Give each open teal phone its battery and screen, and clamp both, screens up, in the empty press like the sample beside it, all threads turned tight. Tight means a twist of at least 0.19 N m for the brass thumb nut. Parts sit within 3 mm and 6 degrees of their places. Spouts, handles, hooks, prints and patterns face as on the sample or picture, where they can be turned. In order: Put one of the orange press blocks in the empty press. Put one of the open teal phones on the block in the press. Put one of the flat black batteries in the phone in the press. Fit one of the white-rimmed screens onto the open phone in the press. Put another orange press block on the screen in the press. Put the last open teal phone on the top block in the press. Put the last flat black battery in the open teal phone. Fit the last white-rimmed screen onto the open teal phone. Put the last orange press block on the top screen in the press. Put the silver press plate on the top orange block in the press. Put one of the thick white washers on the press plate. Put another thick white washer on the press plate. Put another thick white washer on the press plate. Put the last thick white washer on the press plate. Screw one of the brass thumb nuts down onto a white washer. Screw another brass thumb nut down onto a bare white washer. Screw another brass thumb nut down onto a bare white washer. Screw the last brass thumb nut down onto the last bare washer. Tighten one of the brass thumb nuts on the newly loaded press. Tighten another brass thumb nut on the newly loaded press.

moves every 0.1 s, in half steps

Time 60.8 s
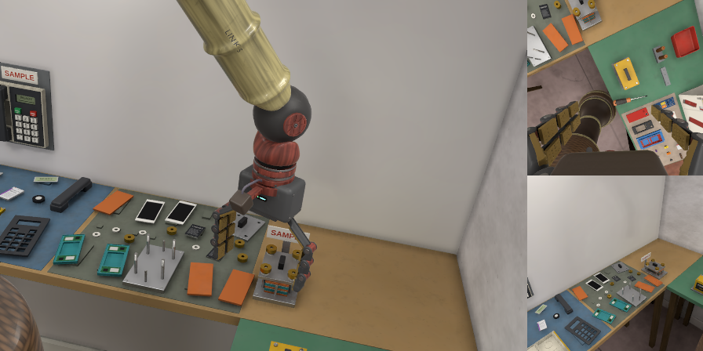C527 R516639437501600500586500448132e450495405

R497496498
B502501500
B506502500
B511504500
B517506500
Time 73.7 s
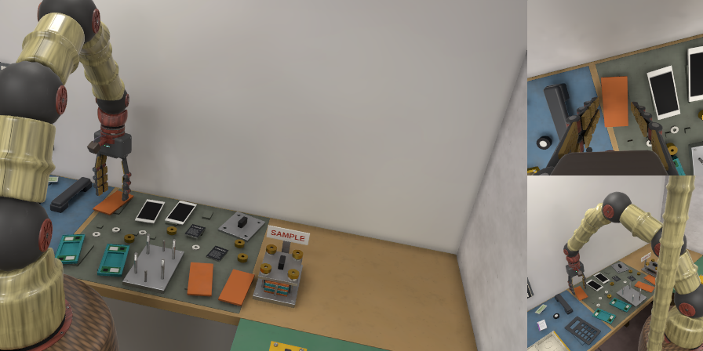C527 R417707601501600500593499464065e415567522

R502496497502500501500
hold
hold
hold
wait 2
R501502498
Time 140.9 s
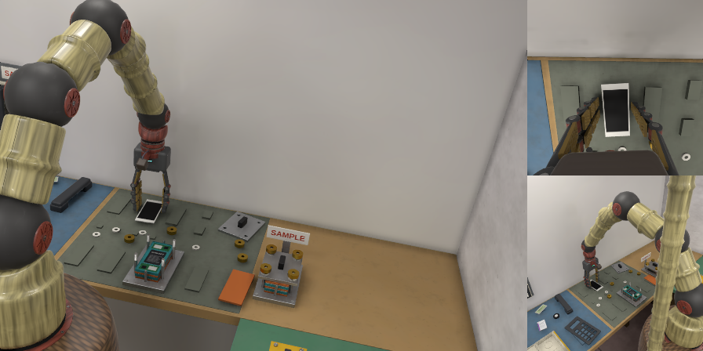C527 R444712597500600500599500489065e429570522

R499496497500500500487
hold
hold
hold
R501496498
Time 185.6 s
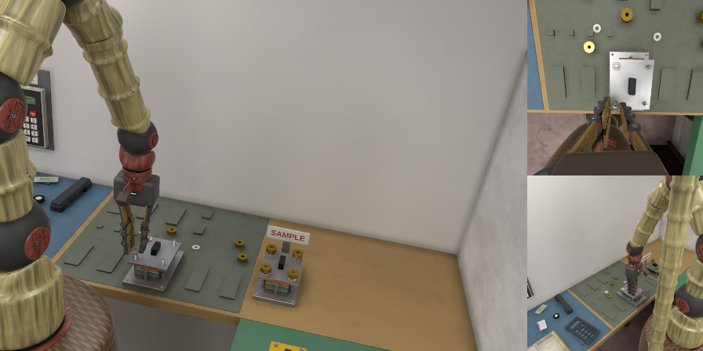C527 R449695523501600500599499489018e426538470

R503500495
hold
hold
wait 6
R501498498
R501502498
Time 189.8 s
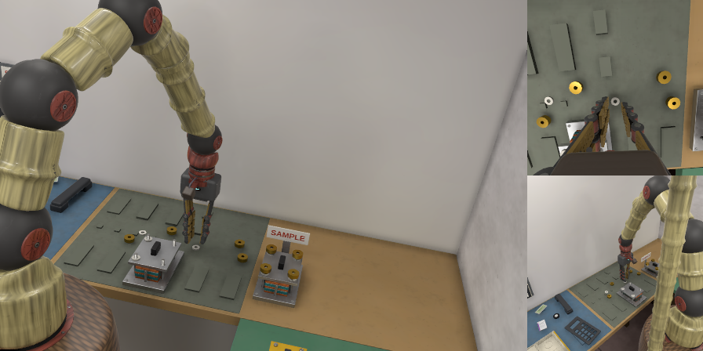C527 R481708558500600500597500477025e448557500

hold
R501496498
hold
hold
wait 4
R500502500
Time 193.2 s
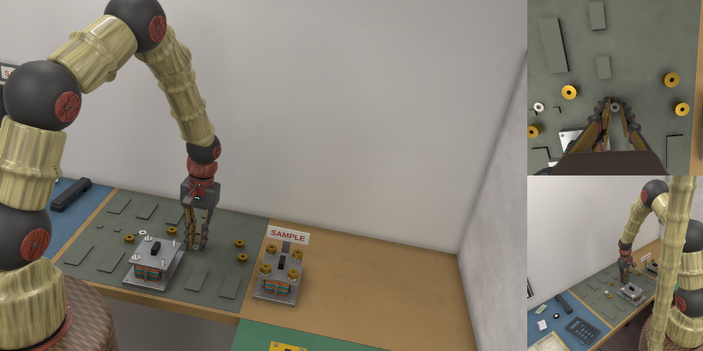C527 R481714558501600500597499477018e449561503

R499460497
R496444491
R488432481
R479430469
R470442453499498502500
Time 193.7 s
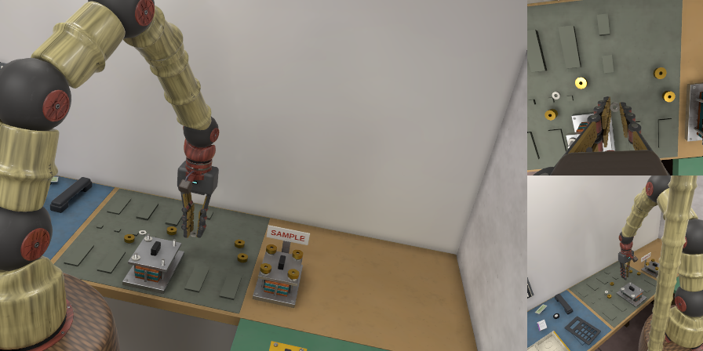C527 R479700555501600501597499477018e444551494

R461460441
R461480441
R466490449
R476496462500498500500
R485498474
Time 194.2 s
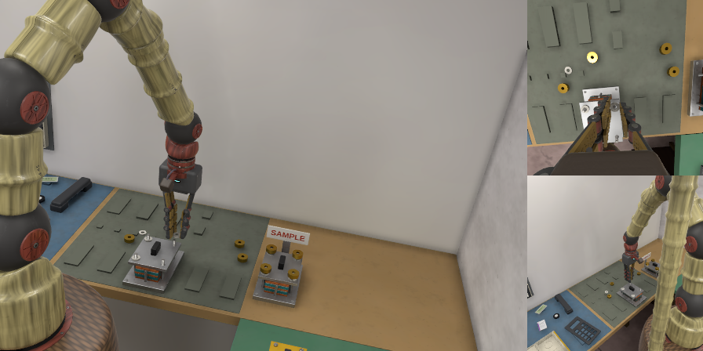C527 R470695542501600501598499479018e437544483

R494498487
hold
R501496498499500502500
hold
hold
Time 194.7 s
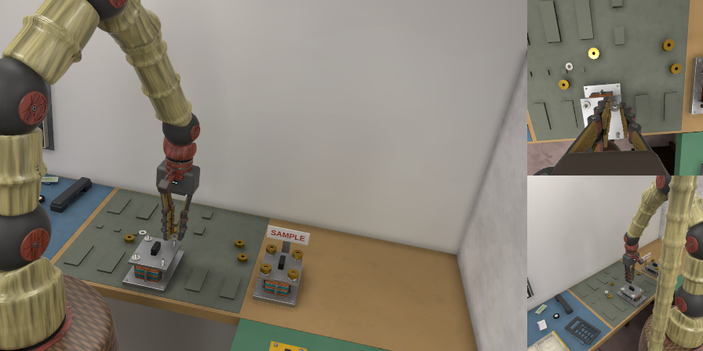C527 R469695540500600500598500479018e437544483

hold
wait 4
R500498496
R500502496
R500506496
R501512498
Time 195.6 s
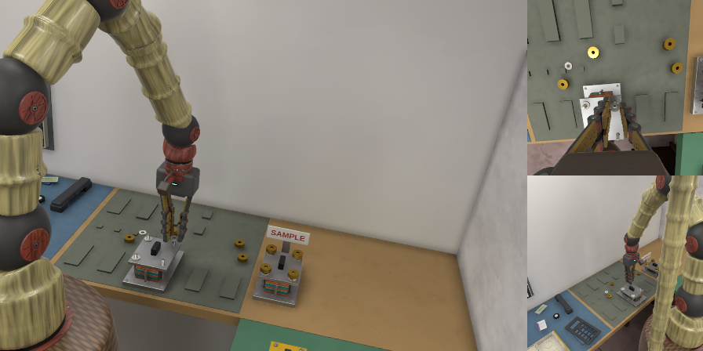C527 R469696540500600500598500479018e437544483

R501516498
R501516498
R499512497
R499508497
R500504496501500498510
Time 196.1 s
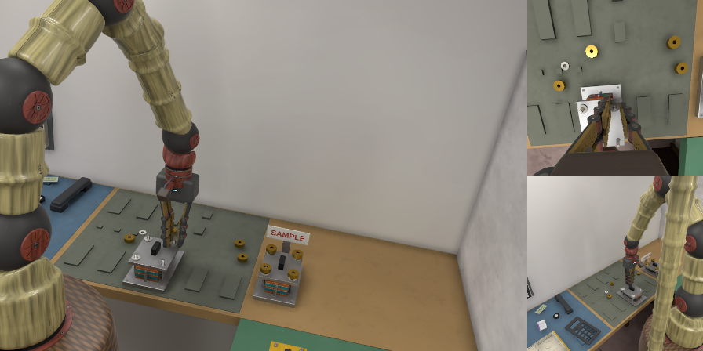C527 R469700540500600500598500479018e439546486

R500500496500500500507
hold
hold
hold
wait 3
R501488498
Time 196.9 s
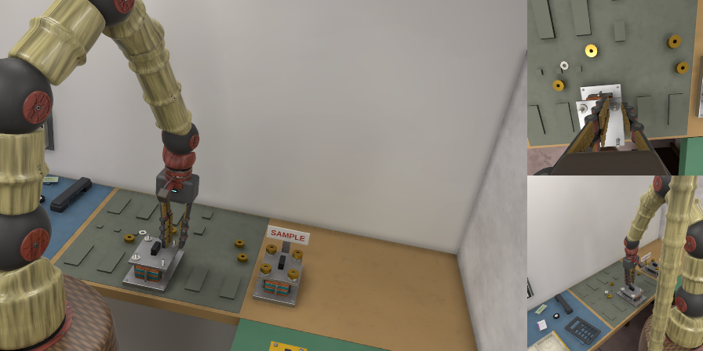C527 R469700540500600500598500479025e439547486

R500480500501502498500
R495468504501508498500
R487462511500516500500
R477468526500530500500
R466482540500546500500
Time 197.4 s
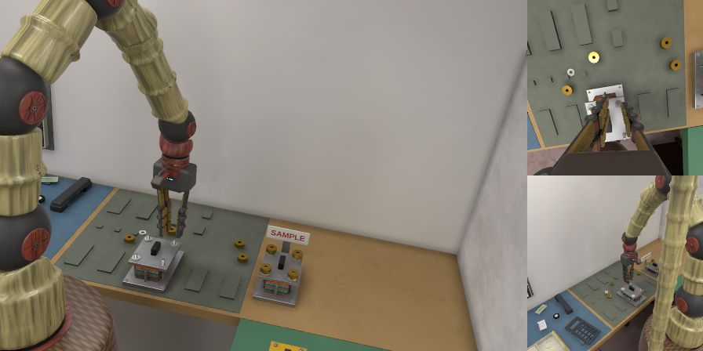C527 R466693543501600500594499467025e435544483

R452498555500564500500
R440508567502578501500
R434526572502584501500
R438540570502582501500
R447552559502570501500
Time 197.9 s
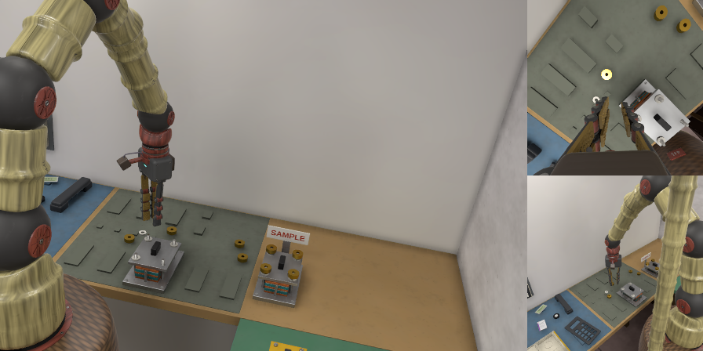C527 R451698561501600499553499415025e430549496

R457554547502556501500
R472540530503540502500
R483524516503524502500
R495508504
R499502497502504501500
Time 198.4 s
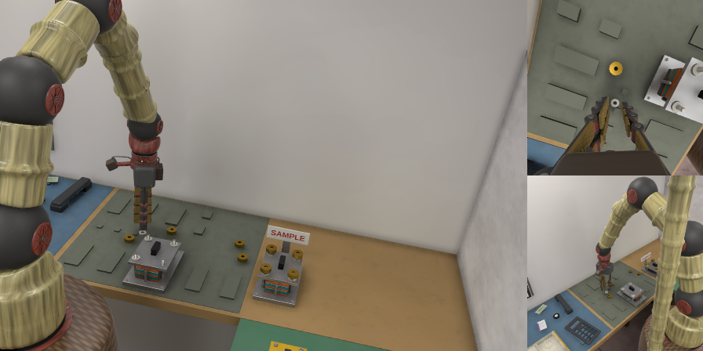C527 R444708569500600500524500403025e429556505

hold
R499496497500500500500
hold
hold
hold
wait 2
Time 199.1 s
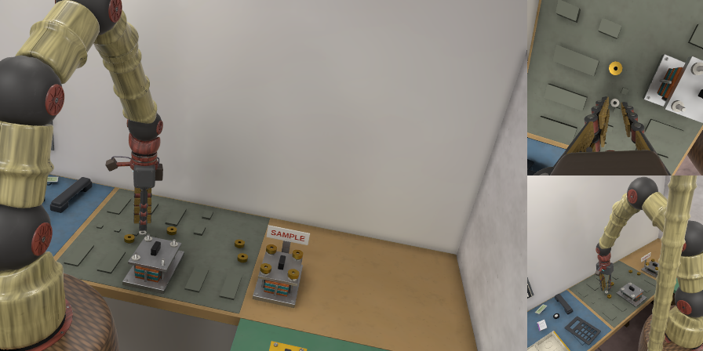C527 R444708569500600500523500403025e429556505

R501502498
R501508498
R499518497
R501522498
R501520498
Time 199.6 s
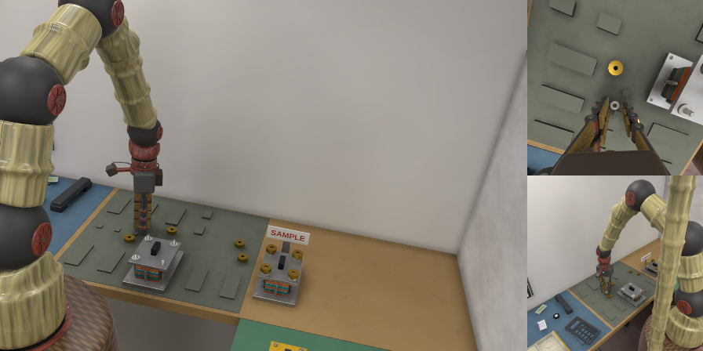C527 R444713569500600500523500403025e429559507

R501512498
hold
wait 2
R501498498500500500491
hold
hold
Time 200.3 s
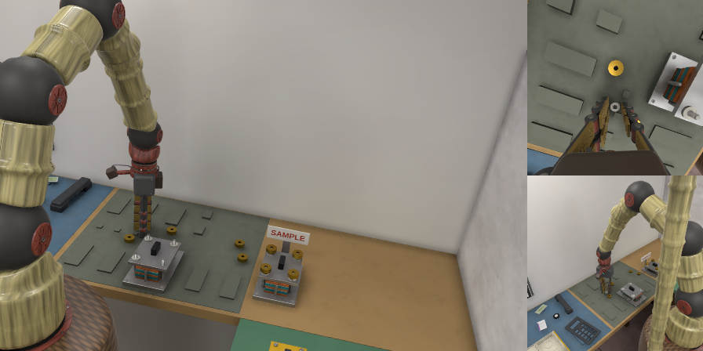C527 R444714569500600500523500403025e430560509

hold
hold
R499498497500500500496
hold
hold
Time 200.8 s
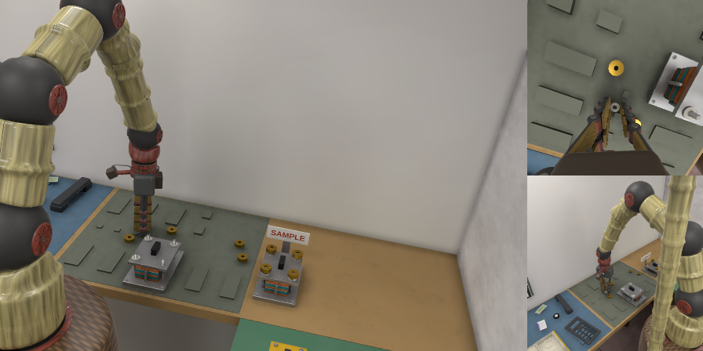C527 R444714569500600500523500403018e429560509

Re503498511
hold
hold
hold
R501490494
R504480490
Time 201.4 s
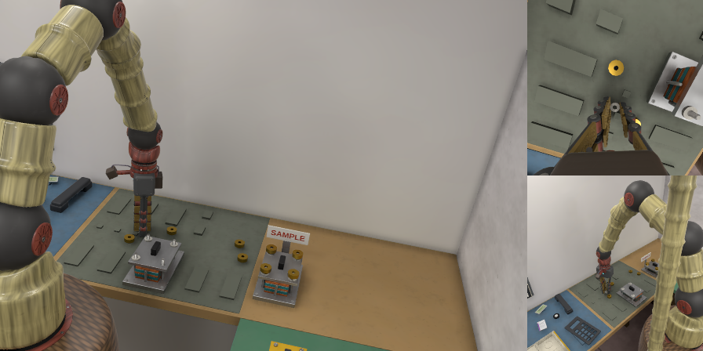C527 R444714569500600500523500403018e430559509

R507462481500504500500
R513446468500506500500
R521432450500510500500
R529428433500512500500
R536436419500516500500
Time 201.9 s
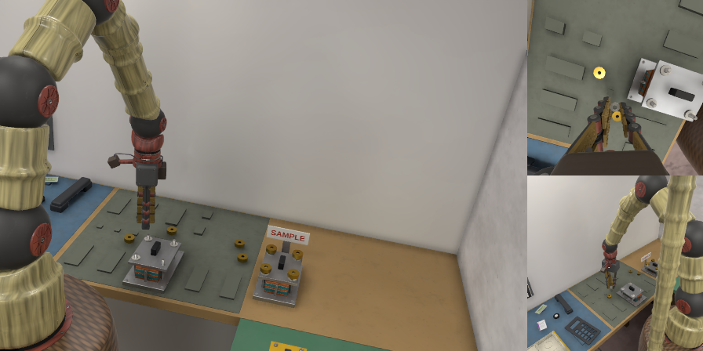C527 R448700559500600501517501401018e429549495

R541452406500520500500
R544472398497520501500
R545486396497520501500
R543494402498520499500
R538498411498518499500
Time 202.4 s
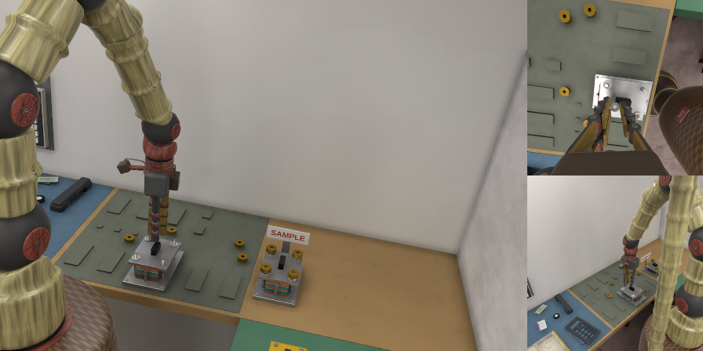C527 R459693534500600502499502400018e431540477

R530498424497514498500
R525500440498512499500
R517504461498508499500
R511508474
R507506488498502499500
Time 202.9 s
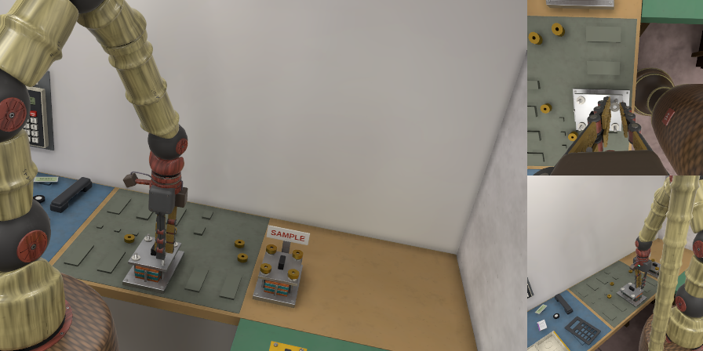C527 R465694520500600500490501401018e433539470

hold
hold
hold
hold
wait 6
R502502497
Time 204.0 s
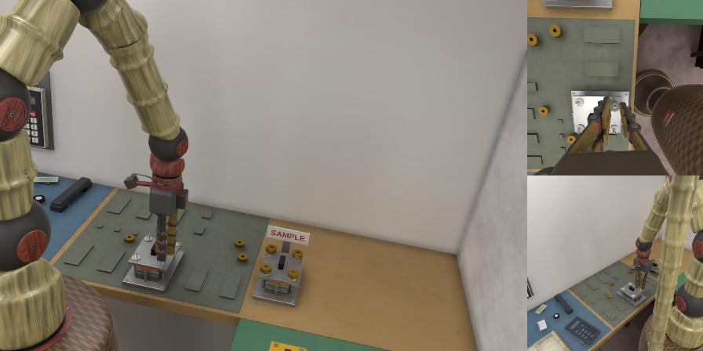C527 R465695520500600500489500401018e433539471

R502508497
R499512497
R499514497
R501514498
R501512498
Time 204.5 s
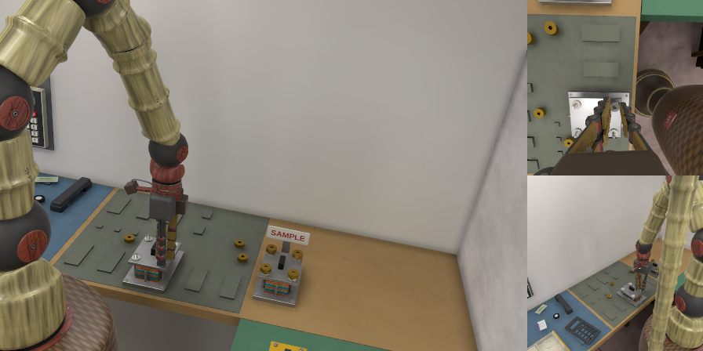C527 R465699520500600500489500401018e435541473

R501508498
R499504497500500500510
R499500497500500500507
hold
hold
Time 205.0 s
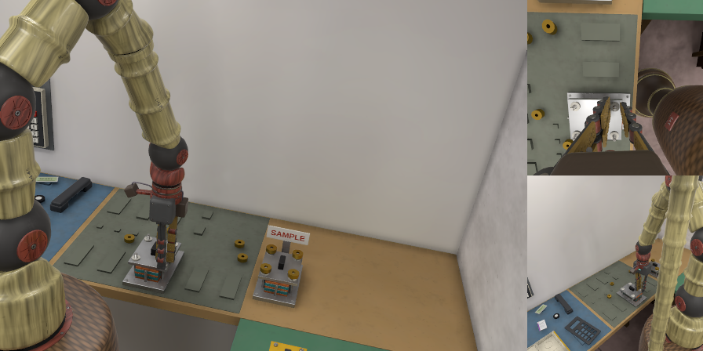C527 R465700520500600500489500401023e436542474

hold
hold
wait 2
R501490498
R504480500500498500511
R516462508500490500500
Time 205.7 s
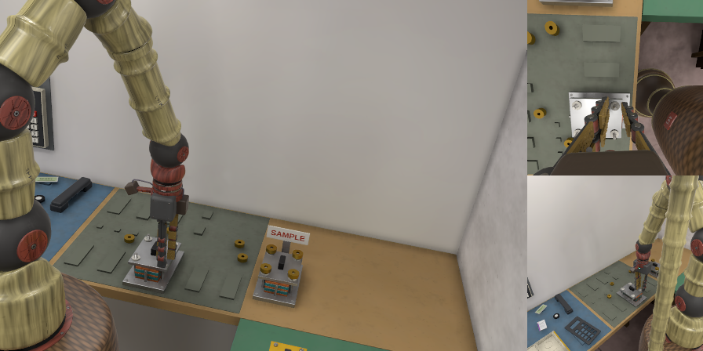C527 R466698520500600500491500400025e435541474

R530450516502482501500
R549448528502474501500
R563458534500466500500
R579474546500456500500
R590490553500448500500
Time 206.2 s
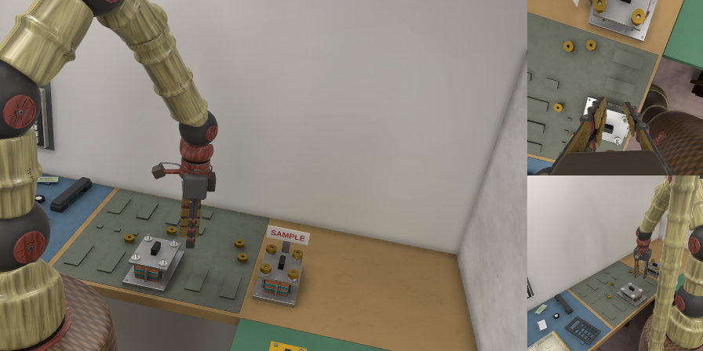C527 R482688530500600500522501402036e439540474

R597510557500446500500
R597526557501446498500
R591546554501448498500
R583558548502450497500
R568564539502458497500
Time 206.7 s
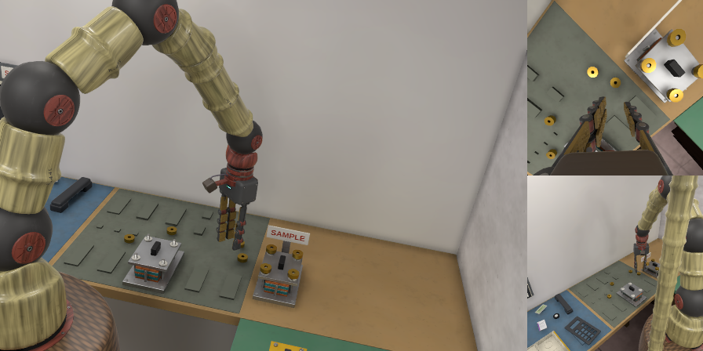C527 R506699545499600500564500423036e456553489

R554556531502468497500
R534540521501480498500
R519522511501488498500
R507508504
hold
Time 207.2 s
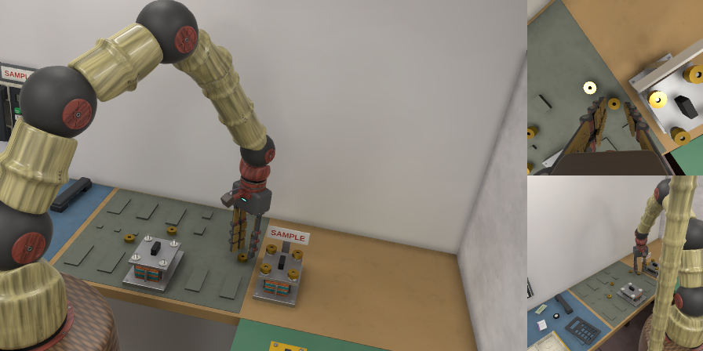C527 R513707549500600500574500433036e464562495

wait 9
R498496499
hold
hold
hold
R497502501
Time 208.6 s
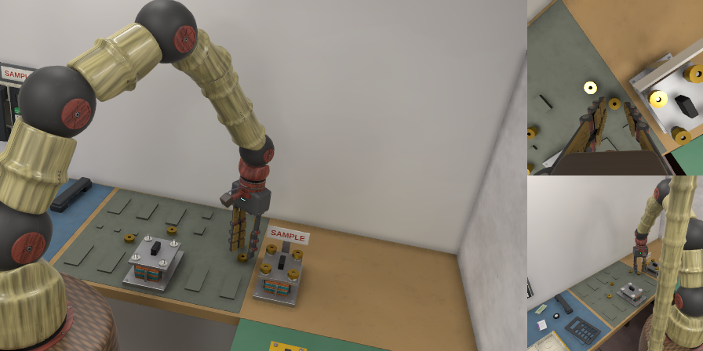C527 R513707549500600500574500432036e464562495

R497508501
R497518501
R500522500
R501520498
R499512497
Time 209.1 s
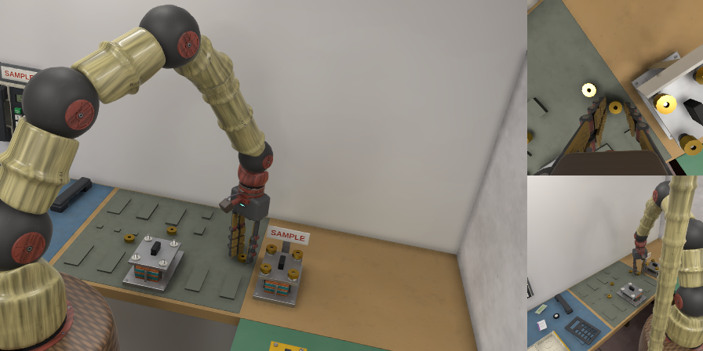C527 R513712549500600500574500432036e465565497

hold
R498498499
R498496499501498498488
R498498499
R499498497500500500500
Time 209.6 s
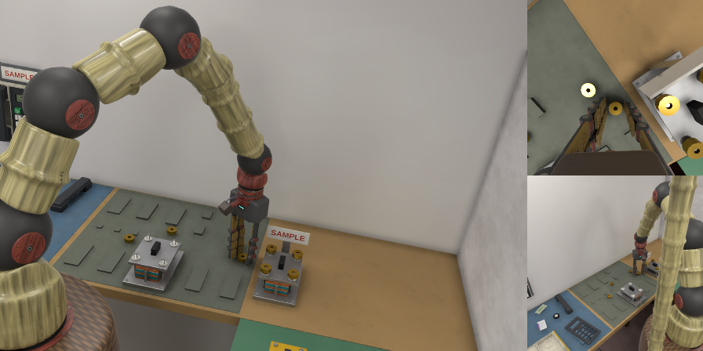C527 R512713549501600500574499433036e465565497

hold
hold
hold
hold
R498496499500500500496
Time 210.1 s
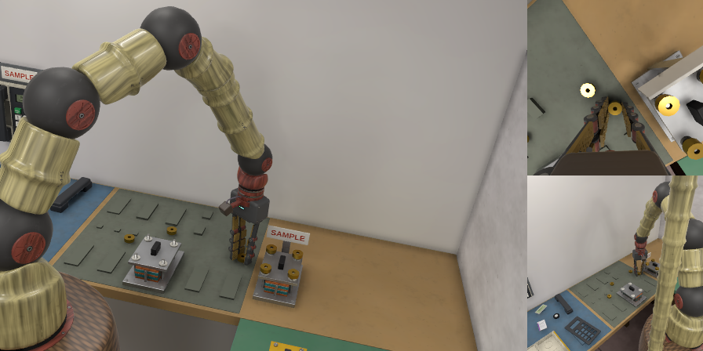C527 R513713549501600500574500433026e466565498

hold
hold
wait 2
R498488499502498501500
R497478498502494501500
R492460498500484500500
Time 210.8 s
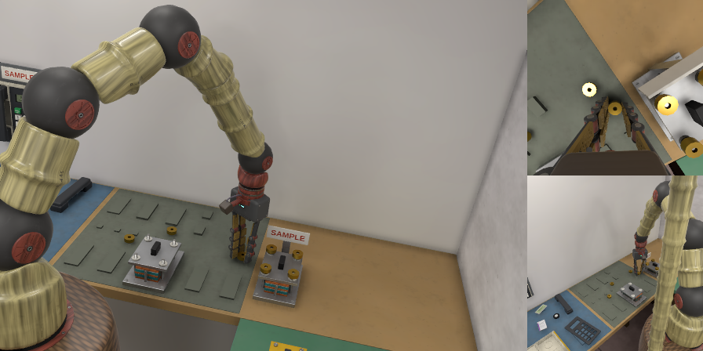C527 R512711549500600501575500434026e465564497

R484446495500470500500
R475434494500454500500
R467432492500438500500
R461442490500422500500
R457458490500410500500
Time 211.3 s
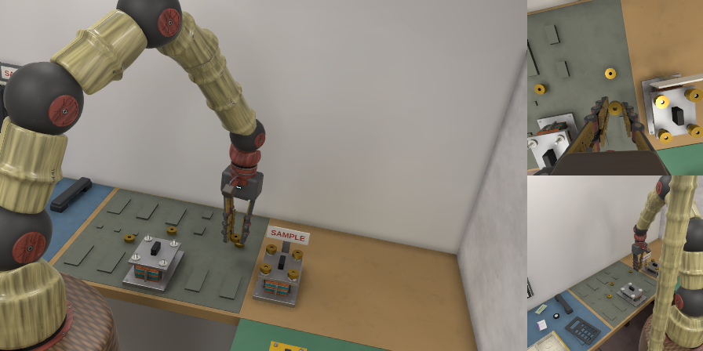C527 R505696548501600501597499476026e456553490

R452476490499404502500
R452490490497402501500
R452496490500400500500
R451498489500398500500
R452496487500400500500
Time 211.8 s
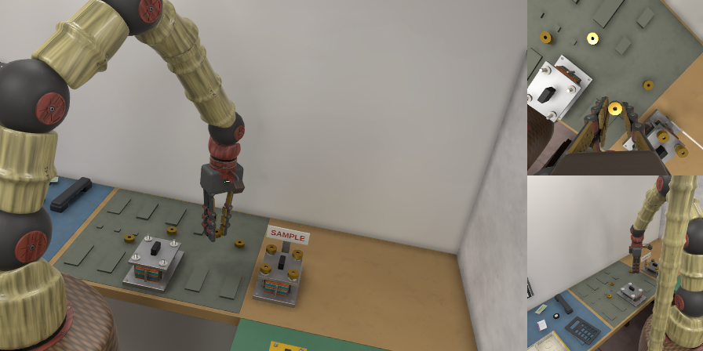C527 R493694546501600500579499562026e449549487

R452496487499400502500
R452496490501400503500
R451498489501400503500
R451496489500400500500
R452498487500400500500
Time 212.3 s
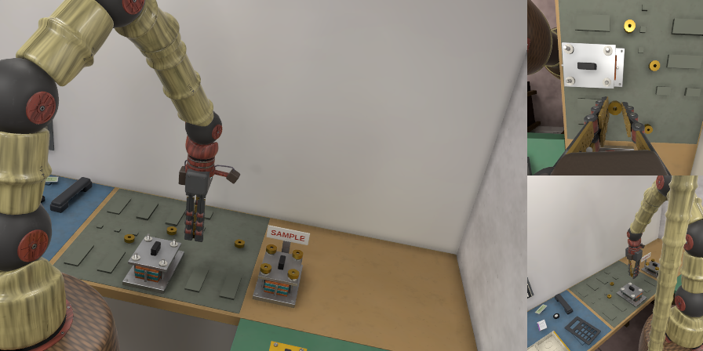C527 R480694543501600500499500600026e442546485

R455496489502406501500
R460496489501414503500
R469496490499430502500
R475498492500444500500
R483498494500462500500
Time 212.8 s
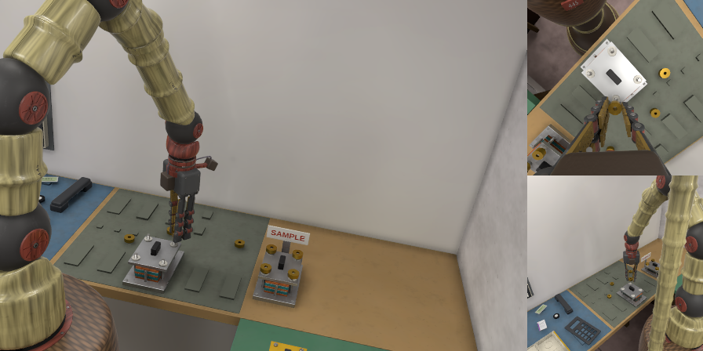C527 R470694541501600500434500575026e437544483

R489496495500478500500
R498496496502490501500
hold
hold
hold
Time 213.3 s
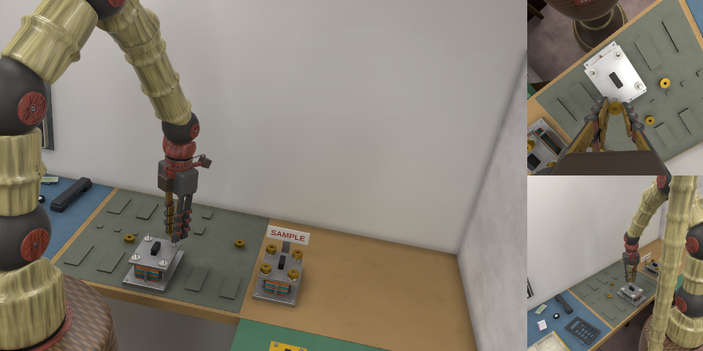C527 R469694541500600501426500567026e437543482

hold
Re505500515
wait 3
R499496497
hold
hold
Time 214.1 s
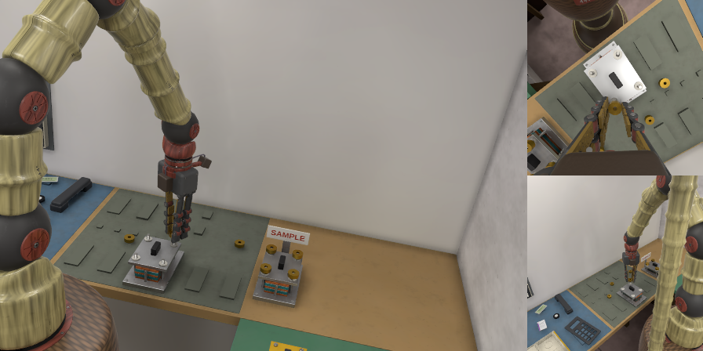C527 R469694541500600501426500567026e437543482

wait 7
R502498497
hold
hold
hold
hold
hold
R502500497
R502502497
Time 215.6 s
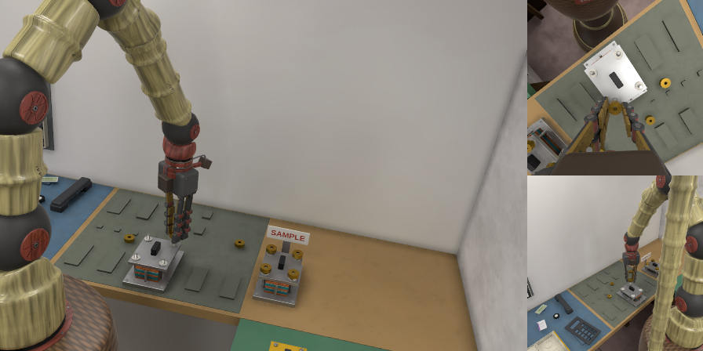C527 R469694540500600501426500567026e437543483

R500506496
R499510497
R499510497
R501508498
R501506498
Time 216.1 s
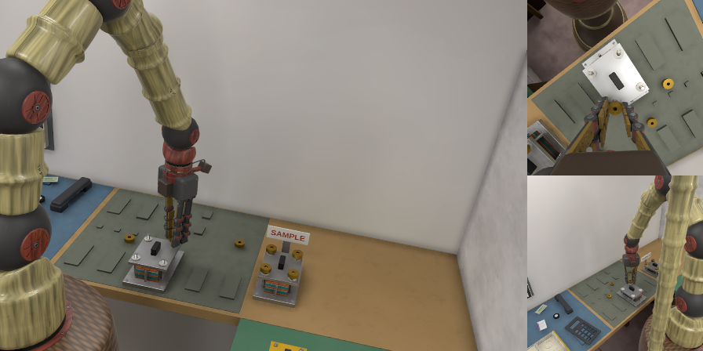C527 R469698540500600501426500567026e438545484

hold
R501498498
hold
hold
R501498498500522500500
R502498497500550500500
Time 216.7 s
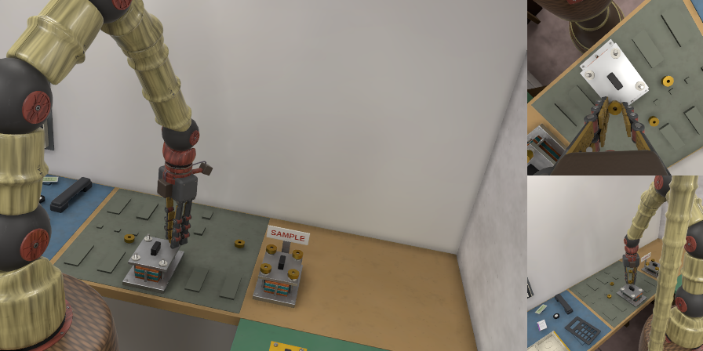C527 R469698540500600501434500575026e438545485

R502498497500580500500
R502498497498600499500
R502498497498610499500
R502498497500614500500
R502498497500614500500
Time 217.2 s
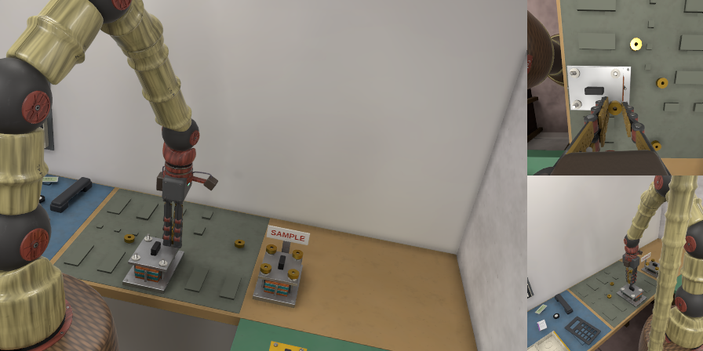C527 R469698540500600501522499598026e438545485

R501498498500614500500
R501498498500614500500
R501498498500614500500
R501498498500614500500
R501498498500614500500
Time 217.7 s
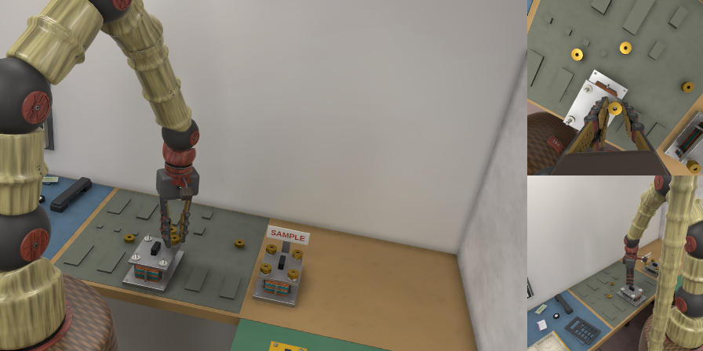C527 R469698540500600500595500531026e438545485

R501498498500614500500
R501498498500614500500
R501498498500614500500
R501498498500614500500
R501498498501614498500
